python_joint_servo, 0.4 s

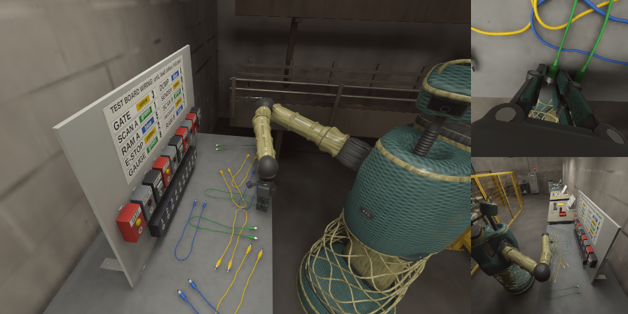R joints 113 70 66 136 -85 -83 -69, 508 -286 18, 0 0 -100, -74 -68 0, 23. Torso joints 486. Base. Camera 969 321 831, -37 -72 -58, -90 44 2
arm.servo_j([1.979, 1.223, 1.157, 2.373, -1.491, -1.455, -1.196])
arm.gripper.move(0.023)
torso.move(0.486)
base.move(0.000, 0.000, 0.000)

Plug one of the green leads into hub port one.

arm.servo_j([1.978, 1.224, 1.156, 2.372, -1.493, -1.454, -1.198])
arm.gripper.move(0.000)
